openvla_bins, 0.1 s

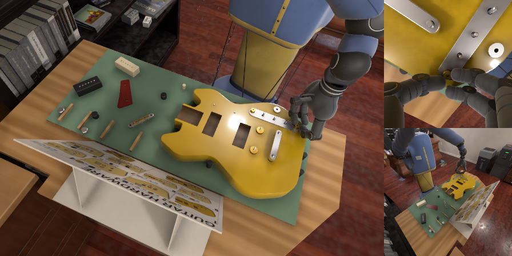R 335 -6 803, -7 53 85, -12 -85 52, 3, tips 0 -15 159, 15 14 159, -15 7 158. Base. Camera 716, 8 -52 -85

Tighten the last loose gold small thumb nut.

128 129 127 125 148 161 0 128 128 128 128 128 128 128 128 128 128 128 128
